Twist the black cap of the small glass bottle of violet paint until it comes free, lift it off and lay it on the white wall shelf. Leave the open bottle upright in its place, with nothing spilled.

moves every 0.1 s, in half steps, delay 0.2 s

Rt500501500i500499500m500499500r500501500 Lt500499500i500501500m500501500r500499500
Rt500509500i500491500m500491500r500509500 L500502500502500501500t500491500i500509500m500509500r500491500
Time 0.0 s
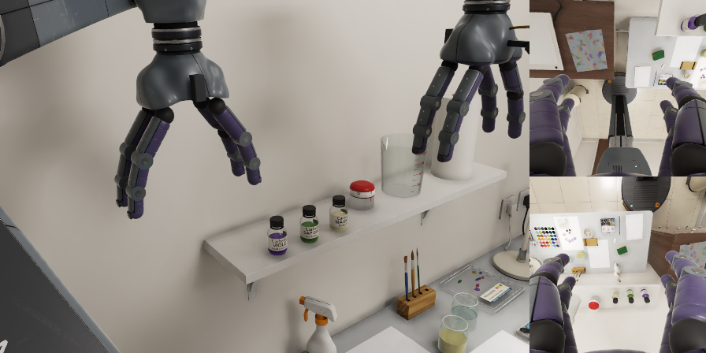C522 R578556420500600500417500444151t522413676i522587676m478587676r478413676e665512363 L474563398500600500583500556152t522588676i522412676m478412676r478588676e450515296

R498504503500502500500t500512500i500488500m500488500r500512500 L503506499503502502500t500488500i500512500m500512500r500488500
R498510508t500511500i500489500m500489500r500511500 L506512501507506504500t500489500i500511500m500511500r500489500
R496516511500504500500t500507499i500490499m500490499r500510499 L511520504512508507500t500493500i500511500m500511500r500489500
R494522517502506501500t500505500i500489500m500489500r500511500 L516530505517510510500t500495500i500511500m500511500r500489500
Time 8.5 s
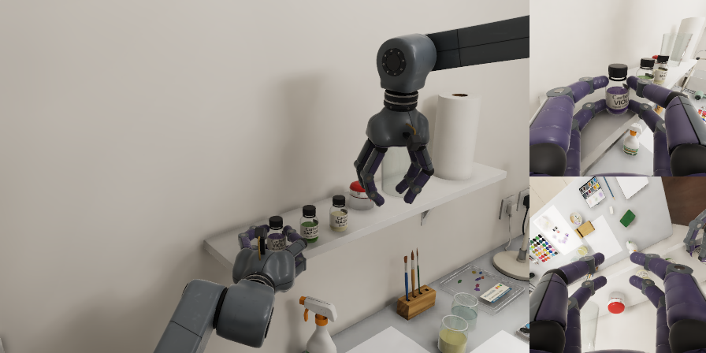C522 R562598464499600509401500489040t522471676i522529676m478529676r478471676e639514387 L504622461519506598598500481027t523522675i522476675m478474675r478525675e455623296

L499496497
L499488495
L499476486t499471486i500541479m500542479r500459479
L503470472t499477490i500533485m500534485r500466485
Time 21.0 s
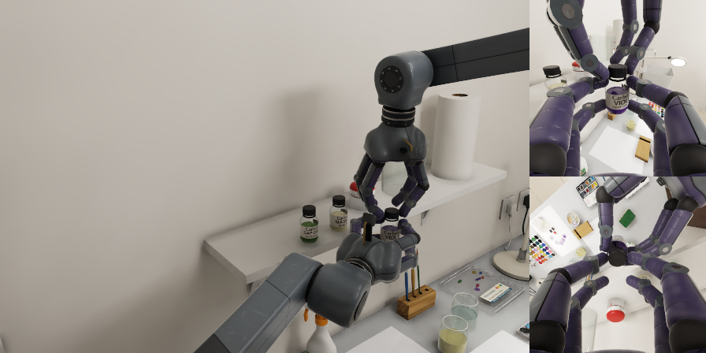C522 R561605465499600509401500490026t522478676i522523676m478522676r478476675e639516389 L561617458552506585586500448027t523522675i522476675m478474675r478525675e462611317

Ri500501500m500495500r500504501 Li503544478m503545478r502455475
Rt500499499m500495500r500504500 Li503544478m503545478r502455475
Rm500495500r500505500 Li503543478m503545478r502455475
Rm500495500r500505500 Li503543477m503545477r502455474
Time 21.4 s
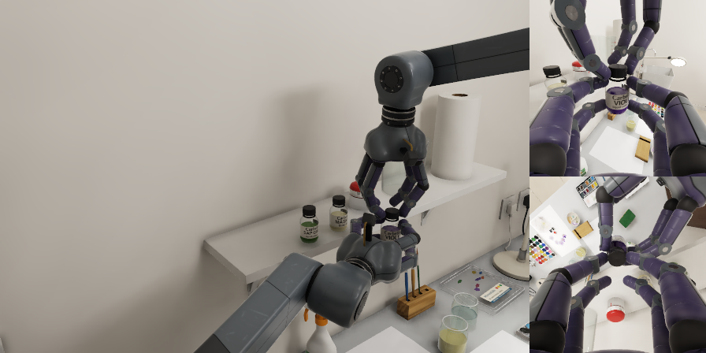C522 R561605465499600509401499490027t522477676i522523676m478516676r478480676e639516389 L561617458552506585586500448027t522522675i522476675m478474675r478525675e462611317

Rm500495500r500505500 Li503543477m502545477r502455474
Ri500499500m500495500r500505500 Li502543478m502545478r502455475
Rm500495500r500505500 Li502543478m502545478r502455475
Rm500495500r500505500 Li502543478m502545478r502455475
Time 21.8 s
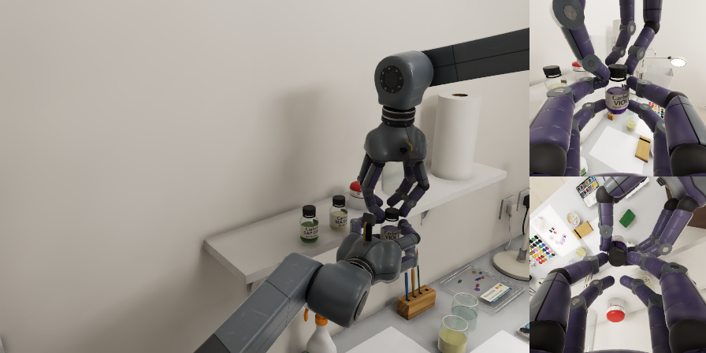C522 R561605465499600509401499490027t522477676i522523676m478511676r478486676e639516389 L561617458552506585586500448027t522522675i522476675m478474675r478524675e462611317

Rr500505500 Li502543478m502545477r502455475
Rr500505500 Li502543478m502545477r502455475
Rt500512496i500482493m500483491r500517492 Li502543478m502545478r502455475
Rt500524490i500465484m500467480r500532480 Li502543478m502545478r502455475
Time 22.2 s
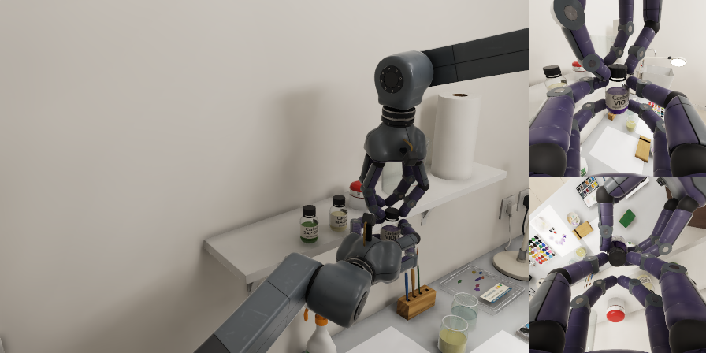C522 R561605465499600509401499490027t522477676i522523676m478508677r478491677e639516389 L561617458552506585586500448027t522522675i522476675m478474675r478524675e462611317

Rt500532484i500455474m500456468r500542469 Li502543478m502545477r502455475
Ri500457475m500457469 Li502543478m502545477r502455475
Ri500457475r500541471 Li502543478m502545477r502455475
Li502543478m502545477r502455475
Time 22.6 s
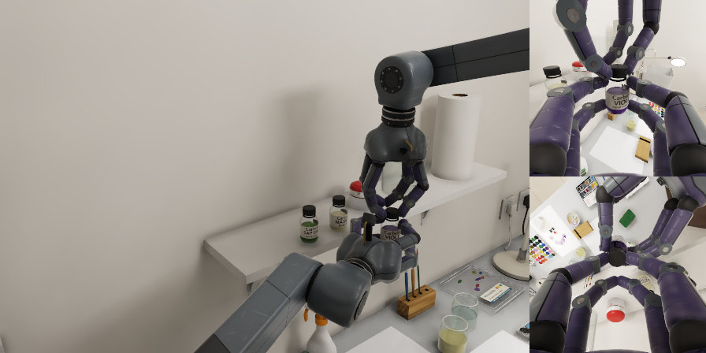C522 R561605465499600509401500490020t522480675i522519675m478505675r478493675e639516389 L561617458552506585586500448027t522522675i522476675m478474675r478524675e462611317

R498498499500492500500 Li502543478m502545477r502455475
R497498498500484500500 Li502543478m502545477r502455475
R497498498500478500500 Li502543478m502545477r502455475
R495498497500474500500 Li502543478m502545477r502455475
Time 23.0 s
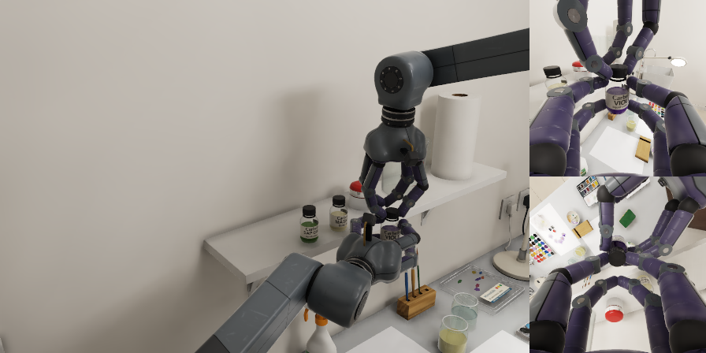C522 R561605465498600509401500484020t522480675i522519675m478505675r478493675e639516389 L561617458552506586586500448027t522522675i522476675m478474675r478524675e463611317

R495498497498472499500 Li502543478m502545477r502455475
R496498495498472499500 Li502543478m502545477r502455474
R496498495500472500500 Li502543478m502545477r502455474
R495498497500474500500 Li502543478m502545478r502455475
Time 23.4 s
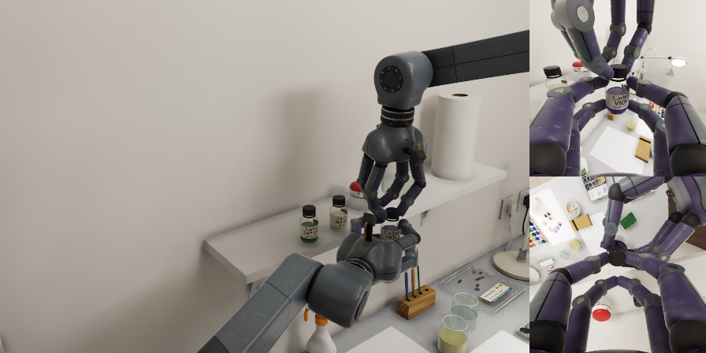C522 R560605464497600508406500465020t523480675i522519675m478505675r478493675e640518390 L561617458551506586586500449027t522522675i522476675m478474675r478525675e463612316

R498498496500476500500 Li502543478m502544478r502455475
R498498496500476500500 Li502543478m502544478r502455475
R498498496500476500500 Li502543479m502544478r502455475
R498498496500476500500 Lt500469485i502542479m502544478r502455475
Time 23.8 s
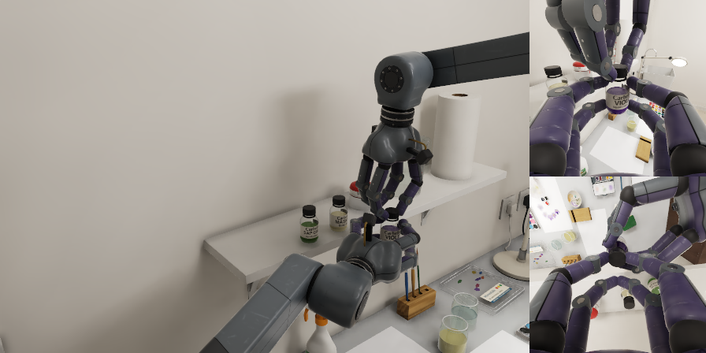C522 R559605464495600508414500449020t524480675i522519675m478505675r478493675e641519390 L561617458551506586586500449027t522523675i522477675m478474675r478525675e463612316

Li502542478m502544478r502454474
Li502542479m502544479r502454474
Li502542479m502543479r502454474
Li502542479m502543479r502454474
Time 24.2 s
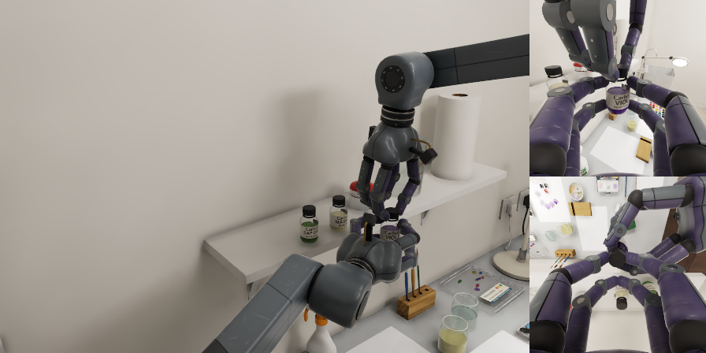C522 R559605463494600507419500442020t524480675i522519675m478505675r478493675e641520390 L561617458550506586586500449027t522523676i522477675m478475674r478525675e464613316

R498498499499494497500i501456475 Li502542479m502543479r502454474
R498498499498490499500i501456475 Li502542479m502543479r502454474
R498498499500486500500i502457475e507510504 Li502542479m502543479r502454474
R499498497500484500500i502457475 Li502542479m502543479r502454474
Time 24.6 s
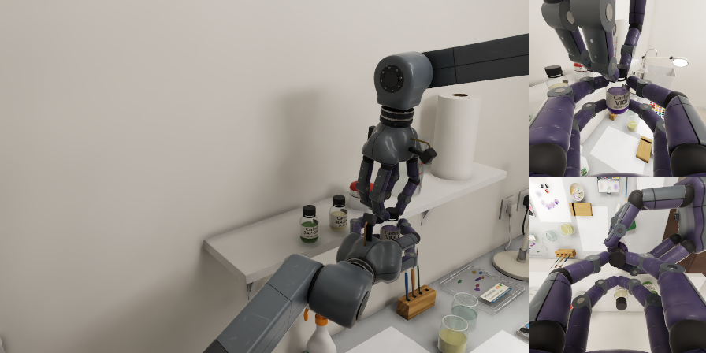C522 R558605463495600507420500440020t524480675i522519675m478505675r478493675e641520390 L561617458550506586586500450027t522523675i522477675m478475674r478525675e464613316

R499498497500482500500i502456475 Li502542479m502543479r502454473
R499498497500482500500i502456475 Li502542479m502543479r502454473
R498498496500482500500i502456475 Li502542479m502543479r502454473
R498498496500482500500i502456475 Lt499469484i502542479m502543479r502454473
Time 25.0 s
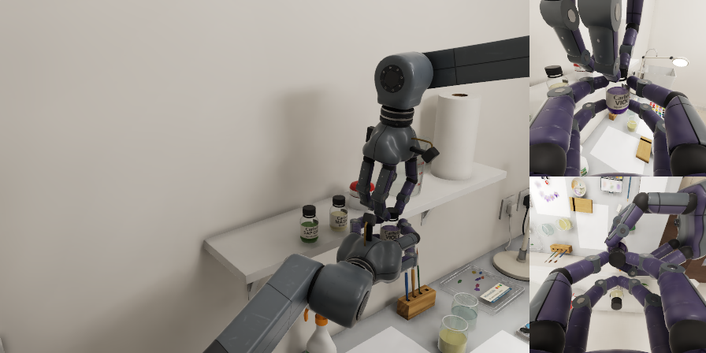C522 R558605463494600506427500432020t524480675i522519675m478505675r478493675e642521391 L561617458550506586586500450027t522523675i522477675m478475674r478525675e464613316

R498498496501482498500i503457475 Li502542479m502543479r502454473
R499498497501484498500i503457475 Li502542479m502543479r502454473
R499498497500486500500t498530485i503457475 Li502542479m502543479r502454473
R498498499500490500500i503457475 Li502542479m502543479r502454474
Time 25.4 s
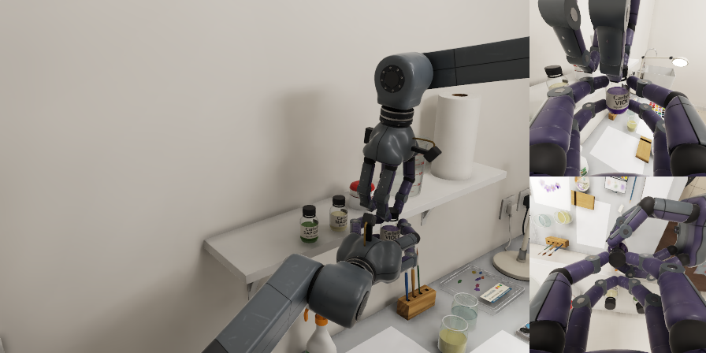C522 R558605463493600506435500424020t524480675i522519675m478505675r478493675e642522391 L561617458551506586586500449027t522523675i522477675m478474675r478525675e463612316

Ri503457475 Li502542479m502543479r502454474
Ri503457475 Li502543479m502544479r502454474
Ri503457475 Lt499470485i502543478m502544478r502454474
R500498500500498500500i503457475 Li502543478m502544478r502454474
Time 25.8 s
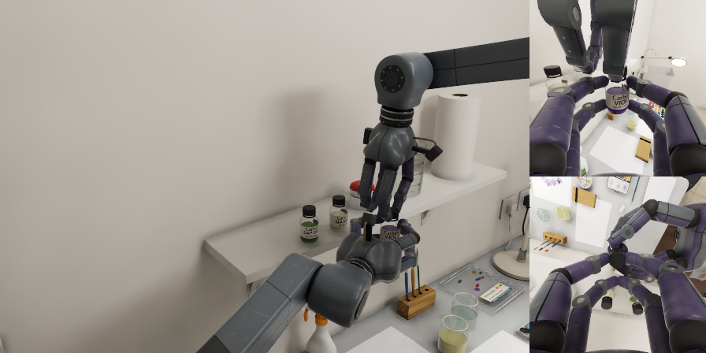C522 R557605463493600506438500422020t522480675i522519675m478505675r478493675e642522391 L561617458551506586586500449027t522522675i522476675m478474675r478525675e463611317

R499498497500486500500i503457475 L501500498500502500500i502543478m502544478r502454474
R497498493502468501500i503457475 L501500498500504500500i502543478m502544478r502454474
R495496490501440503500i503457475 L504500498501508503500i502543478m502544478r502454474
R495496485501416503500i503457475 L501500498501512503500i502543478m502544478r502454474
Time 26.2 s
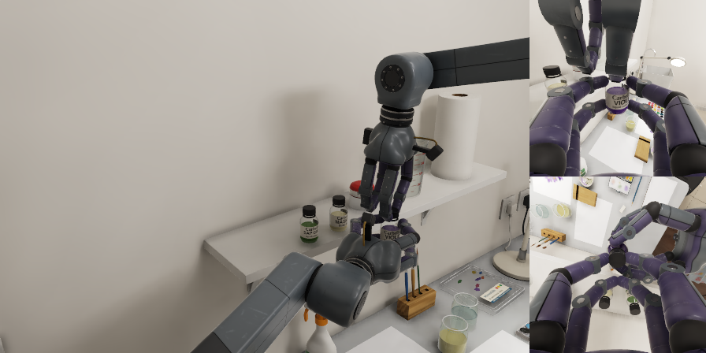C522 R557605462492600505448500415020t522480675i522519675m478505675r478493675e643523391 L561617458553506585585499447027t522522675i522476675m478474675r478525675e461608318

R498496485501406505500i503457475e519530507 L500500500500512500500i502544478m502545478r502454474
R498496485501404505500i503457475e515532509 L500500500500512500500i502544478m502545478r502454474
R502496485500404504500i503457475 L500500500499512502500i503544478m503544478r502454474
R505494484499404502500i503456475 L500498500499512502500i503544478m503545478r502454474
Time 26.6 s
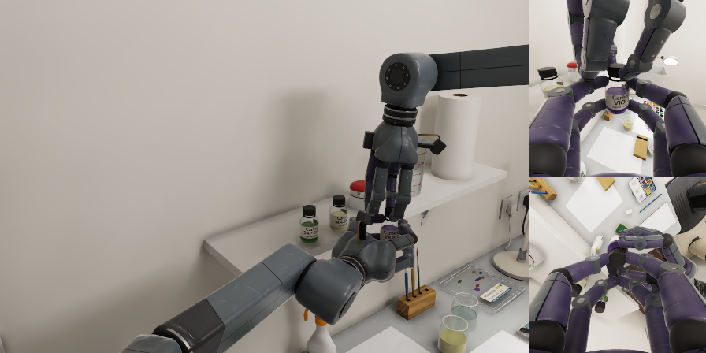C522 R557605458487599499512500401020t522480675i522519675m478505675r478493675e647529393 L561617458559505580580500441027t522522675i522476675m478474675r478525675e457590324

R507496485499402502500i503456475 L498500499499512502500i503544478m503545478r502454474
R508496486500400500500i503457475 L498500499500514500500i503543478m503545478r502454474
R512496488500398500500i503457475 L499500502500514500500i503543478m503545478r502454474
R514498492500398500500i503456475e489508510 L499500502499512502500i503543478m503545478r502454474
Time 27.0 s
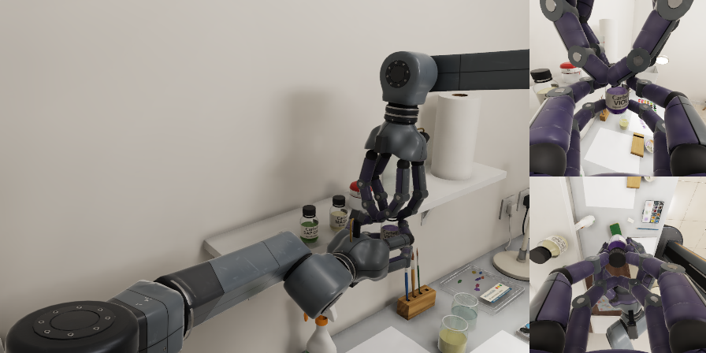C522 R558604455491599490576500435020t522480675i522519675m478505675r478493675e646531394 L561617458566505574575500433027t522522675i522476675m478474675r478524675e459575328

R515498495500400500500i503457475e490508508 L500500500499512502500i503543478m503545478r502454474
R515496498500400500500i503457475e490504505 L500500500499512502500i503543478m503545478r502454474
R514496499500398500500i503457475e490502505 L499500502500512500500i503543478m503545478r502454474
R515496502500398500500i503456475e493500503 L497500501500512500500i503543478m503545478r502454474
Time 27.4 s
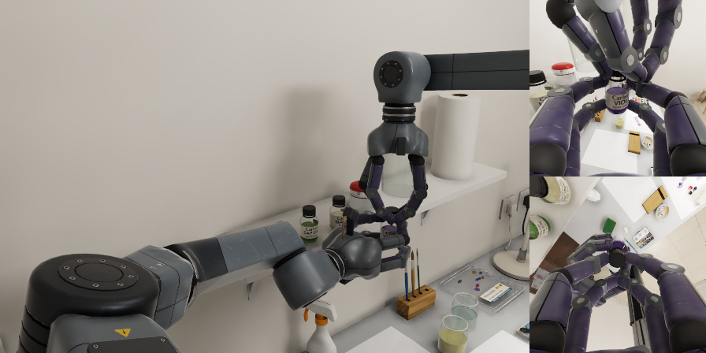C522 R562604454500599486600500505020t522480675i522519675m478505675r478493675e644533396 L561617458573506568568500427027t522522675i522476675m478474675r478525675e462567331

R513496505502398501500i503456475e496498502 L497500501500512500500i503543478m503544478r502454474
R513498510502398501500i503457475e496500502 L499500502499512502500i503543478m503544478r503454474
R512496512500400500500i503457475e499502502 L499500502500512500500i503543478m503544478r503454474
R509496512500400500500i503457475e503502499 L500500500500512500500i503543478m503544478r503454474
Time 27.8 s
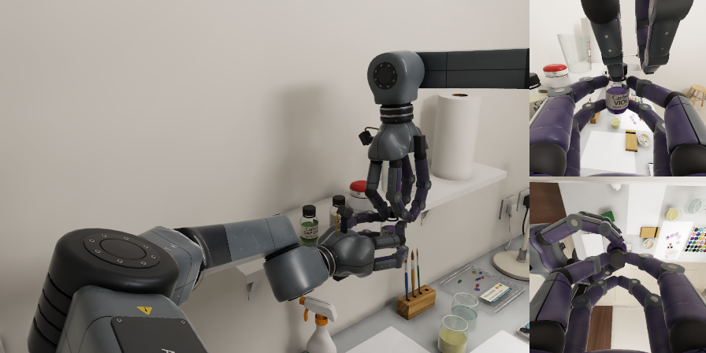C522 R565604456510599490568500573020t522480675i522519675m478505675r478493675e643533397 L561617458579506561561500421027t522522675i522476675m478474675r478525675e466563334

R505498515502400501500i503457475e508504498 L497500501500512500500i503543477m503544478r503454474
R502498515502400504500i503457475e514508497 L497500501500512500500i503543477m503544478r503454474
R501498514500406507500i503457475e516510496 L497500501500512500500i503543477m503544478r503454474
R499498513499418506500i503457475e516512496 L500498500500510500500i503544478m503545478r503454474
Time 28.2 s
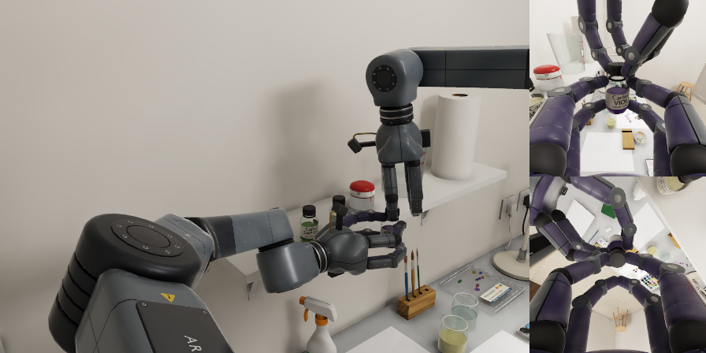C522 R567604459513599500499500600020t522480675i522519675m478505675r478493675e644534397 L561617458584506553553500415027t522522675i522476675m478474675r478524675e470562336

R499500509500440504500i503457475 L502498501500506500500i503543478m503545478r503454474
R499500506499462502500i503457475 L500498500500504500500i503543478m503545478r503454474
R498496503499480502500i503457475 L498498499i503543478m503545478r503454474
R498492499i503457475 Li503544477m503545478r503454474
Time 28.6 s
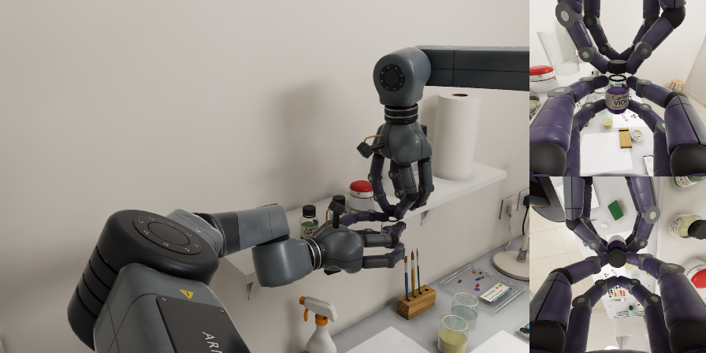C522 R567604462508600504453500588020t522480675i522519675m478505675r478493675e647536396 L561617458587506548548500413027t522522675i522476675m478474675r478524675e473562337

R499492497i503457475 Li503544477m503545478r503454474
Ri503457475 Li503543478m503545478r503454474
Ri503457475 Li503543478m503544478r503454474
Ri503457475 Li503543478m503545478r503454474
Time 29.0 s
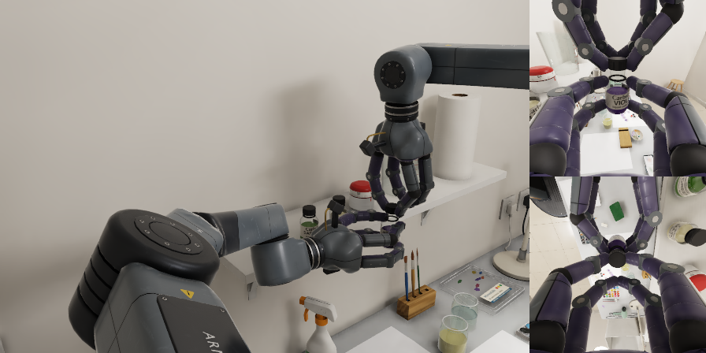C522 R566603462507600504450500587020t522480675i522519675m478505675r478493675e647536396 L561617458587506548548500412027t522522675i522476675m478474675r478524675e473562337

Ri503457475 Li503544477m503545478r503454474
R498492499i503457475 Li503544477m503545478r503454474
R501482498i503457475 Li503544478m503545478r503454474
R501482498500510500500i503457475 L498498499i503543478m503544478r503454474
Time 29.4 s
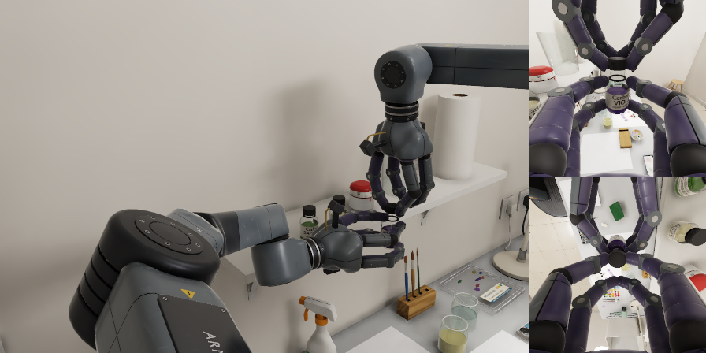C522 R566602462507600504451500587020t522480675i522519675m478505675r478493675e647536396 L561617458587506548548500412027t522522675i522476675m478474675r478524675e473562337

R504490498500526500500i503457475 L495500497i503544477m503544478r503454474
R506492494500552500500i503457475 L489500496i503544477m503545478r503454474
R508490491500578500500i503457475e501496498 L484500495i503544477m503545478r503454474
R507486492500596500500i503457475e498496499 L476498493500498500500i503544477m503544478r503454474
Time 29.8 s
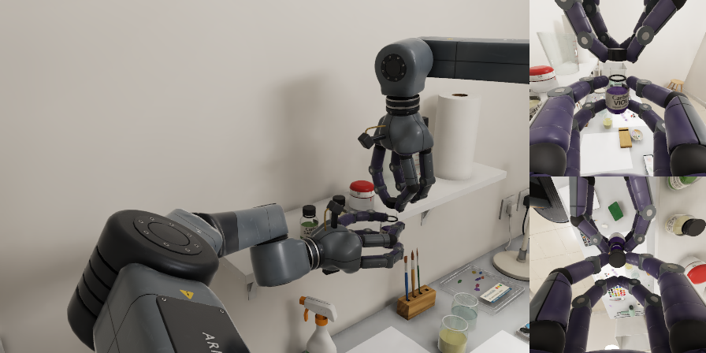C522 R567599461508600503470500595020t522480675i522519675m478505675r478493675e647534395 L560617458587506548548500412027t522522675i522476675m478474675r478524675e472562337

R503484495502604501500i503457475e496492500 L471498490500494500500i503544477m503544478r503454474
R496482500502606501500i503457475e490490501 L466498487500490500500i503544477m503544478r503454474
R487484506502606504500i503457475e491490499 L462496482500488500500i503544477m503545478r503454474
R477486514504604505500i503457475e485490502 L454496479500484500500i503544477m503545478r503454474
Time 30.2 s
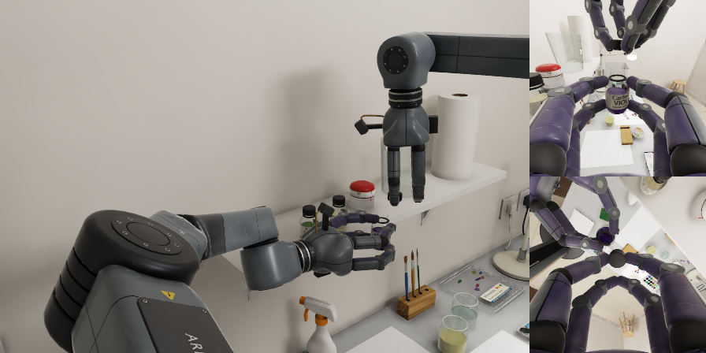C522 R568596460507600497544499590020t522480675i522519675m478505675r478493675e646533395 L554617456585506552552500415027t522522675i522476675m478474675r478524675e466561334

R470486519506602506500i503457475 L452494478500478500500i503544477m503544478r503454474
R462490524507602509500i503457475 L449494476501472498500i503544477m503544478r503454474
R456492530504602512500i503457475 L447494475501466498500i503544477m503545478r503454474
R455492532504596512500i503457475 L449494476500466500500i503544477m503545478r503454474
